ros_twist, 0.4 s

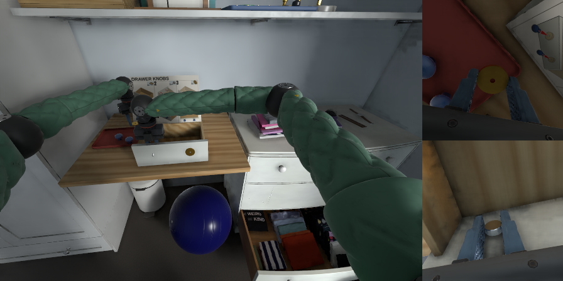R 778 66 68, 0 0 -100, -14 -99 0, 22. L 1072 173 66, 0 0 -100, 44 -90 0, 40. Base. Camera 152 -23 534, 78 -22 -58, -27 -96 0

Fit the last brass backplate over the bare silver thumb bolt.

right_twist: {linear: {x: 0.000, y: 0.000, z: 0.001}, angular: {x: -0.01, y: -0.01, z: 0.00}}
right_gripper: {position: 0.000}
left_twist: {linear: {x: 0.002, y: 0.000, z: 0.007}, angular: {x: 0.00, y: 0.00, z: 0.00}}
left_gripper: {position: 0.032}
cmd_vel: {linear: {x: 0.000, y: 0.000}, angular: {z: 0.000}}
